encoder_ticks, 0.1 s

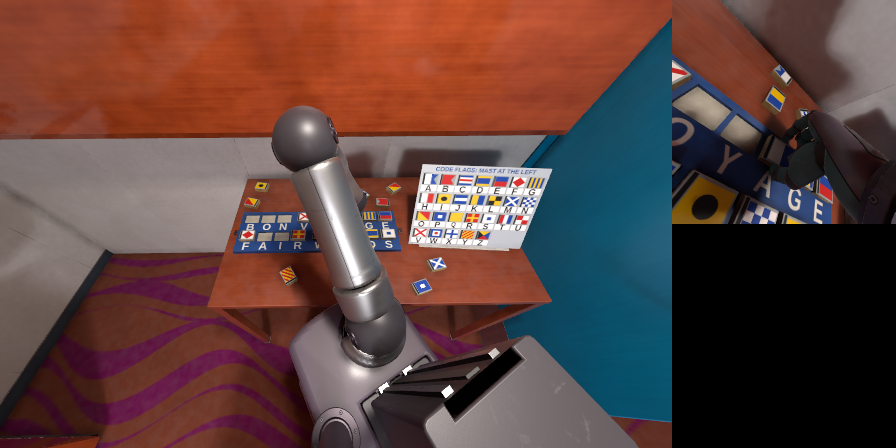R joints -2 43 -33 119 -31 -16 43, 474 -216 37, -6 -11 -99, 88 -48 0, 23, tips 15 20 124, 15 72 125, 6 45 62, -11 43 56, -22 42 51. Torso joints 612. Base. Camera 7 118 748, 52 -29 -81, -48 -88 0
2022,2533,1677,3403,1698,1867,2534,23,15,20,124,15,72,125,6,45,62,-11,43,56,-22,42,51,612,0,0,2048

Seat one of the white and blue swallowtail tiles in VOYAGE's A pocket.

2091,2525,1728,3404,1659,1840,2553,9,16,33,122,17,59,122,7,44,63,-11,44,55,-21,41,52,612,0,0,2048
